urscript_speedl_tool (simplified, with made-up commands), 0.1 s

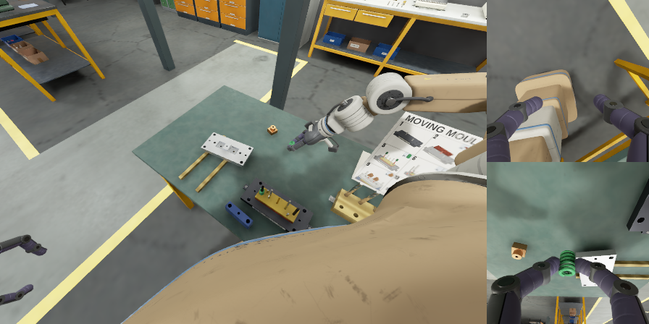R 186 479 405, -39 87 32, -63 0 -78, 13, tips 0 -16 146, 0 14 146. L -493 459 6, 0 100 0, -25 0 97, 58, tips 0 38 145, 0 -37 146. Base. Head -24 56. Camera 631, 0 83 56, 100 0 0

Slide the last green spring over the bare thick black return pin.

right: speedl(in_tool([-0.069, 0.195, -0.061, -0.38, -0.01, -0.56]), a=5)
right: rq_move(255)
right: set_thumb([0.000, 0.000, 0.000])
right: set_index([0.000, 0.000, 0.000])
left: speedl(in_tool([0.000, 0.000, 0.000, 0.00, 0.00, 0.00]), a=5)
left: rq_move(137)
left: set_thumb([0.000, 0.000, 0.000])
left: set_index([0.000, 0.000, 0.000])
set_base([0.000, 0.000, 0.00])
set_head([0.00, 0.00])
